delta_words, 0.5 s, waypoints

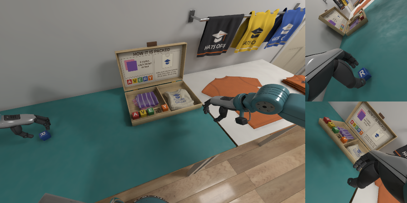R 271 430 317, 0 100 1, -48 -1 88, 37, tips 15 21 124, 21 73 125, 4 73 125. L -535 489 267, 0 100 0, -73 0 -69, 48, tips 15 -15 124, 21 -78 125, 5 -79 125. Base. Head 10 47. Camera 1327, 0 73 69, 100 0 0

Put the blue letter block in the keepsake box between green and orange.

R right 0 close 1t500499500i500501500m500500500 L down 16 tipaway 0 close 5t501494500i500503500m500502500 B500500500
